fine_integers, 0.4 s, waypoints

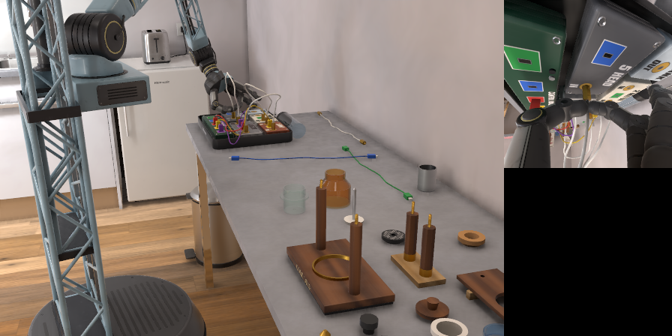R 621 317 78, 21 -62 -75, 98 12 17, 0, tips 0 -12 156, 30 109 169, 0 10 158, -30 109 169. Base. Camera -250 -1659 599, 41 85 -33, 90 -44 -3
62089,31709,7825,16956,18028,-4328,0,0,-1202,15562,3034,10900,16888,0,982,15817,-3034,10918,16895,0,0,0

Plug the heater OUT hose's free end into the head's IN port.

62211,31744,7728,16934,17996,-4354,0,0,-973,15657,3034,11010,16785,0,415,15857,-3034,10985,16848,11,1,-3
